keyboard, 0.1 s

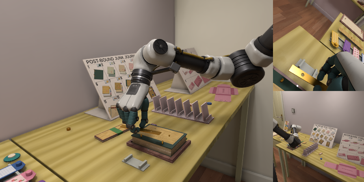R -6 246 492, 5 100 -3, -54 0 -84, 3, tips 17 33 107, 19 59 108, 6 44 64, -10 41 58, -22 42 52. Base. Camera 1092, -1 25 97, 100 5 0

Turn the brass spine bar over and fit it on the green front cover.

> d5 f2 s1 e2 l1 x3
